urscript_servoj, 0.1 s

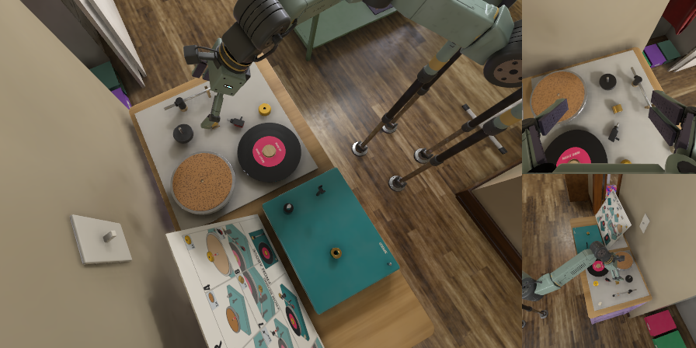R joints 71 102 -76 74 -105 78 38, 843 -398 167, 50 -32 -81, -54 -84 0, 120. Torso joints 618. Base. Camera 944 -44 683, -16 -24 -96, -76 65 -4
servoj([1.2311, 1.7763, -1.3273, 1.2889, -1.8244, 1.3547, 0.6636])
rq_move(0)
set_torso([0.618])
set_base([0.000, 0.000, 0.0000])

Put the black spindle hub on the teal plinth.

servoj([1.2287, 1.7749, -1.3287, 1.2854, -1.8257, 1.3529, 0.6623])
rq_move(21)
